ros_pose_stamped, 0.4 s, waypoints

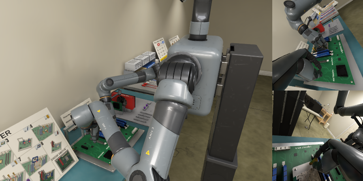R 433 14 78, -5 1 -100, -63 78 4, 1, tips 17 34 123, 24 58 125, 6 45 63, -14 43 56. L 432 171 117, 0 0 -100, -46 89 0, 0, tips 17 -36 124, 24 -56 125, 6 -44 75, -13 -40 67. Base. Camera -33 741 702, 37 -83 -43, -91 -41 0
right_pose: {position: {x: 0.4330, y: 0.0135, z: 0.0784}, orientation: {x: 0.333, y: -0.942, z: -0.015, w: 0.021}}
right_gripper: {position: 0.0010}
right_thumb: {thumb_x: 0.0172, thumb_y: 0.0338, thumb_z: 0.1233}
right_index: {index_x: 0.0245, index_y: 0.0579, index_z: 0.1251}
right_middle: {middle_x: 0.0056, middle_y: 0.0447, middle_z: 0.0634}
right_ring: {ring_x: -0.0135, ring_y: 0.0426, ring_z: 0.0565}
left_pose: {position: {x: 0.4320, y: 0.1714, z: 0.1173}, orientation: {x: 0.235, y: -0.972, z: 0.000, w: 0.001}}
left_gripper: {position: 0.0000}
left_thumb: {thumb_x: 0.0170, thumb_y: -0.0361, thumb_z: 0.1240}
left_index: {index_x: 0.0243, index_y: -0.0563, index_z: 0.1251}
left_middle: {middle_x: 0.0056, middle_y: -0.0439, middle_z: 0.0754}
left_ring: {ring_x: -0.0131, ring_y: -0.0402, ring_z: 0.0670}
base: {forward: 0.0000, left: 0.0000, turn_left: 0.000}

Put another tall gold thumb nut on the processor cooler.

right_pose: {position: {x: 0.4341, y: 0.0100, z: 0.0760}, orientation: {x: 0.020, y: -0.999, z: -0.019, w: 0.015}}
right_gripper: {position: 0.0004}
right_thumb: {thumb_x: 0.0216, thumb_y: 0.0493, thumb_z: 0.1182}
right_index: {index_x: 0.0225, index_y: 0.0410, index_z: 0.1181}
right_ring: {ring_x: -0.0134, ring_y: 0.0426, ring_z: 0.0564}
left_pose: {position: {x: 0.4322, y: 0.1713, z: 0.1171}, orientation: {x: 0.235, y: -0.972, z: 0.000, w: 0.001}}
left_index: {index_x: 0.0244, index_y: -0.0561, index_z: 0.1251}
left_middle: {middle_x: 0.0056, middle_y: -0.0439, middle_z: 0.0757}
left_ring: {ring_x: -0.0131, ring_y: -0.0400, ring_z: 0.0674}
base: {forward: 0.0000, left: -0.0001, turn_left: 0.000}
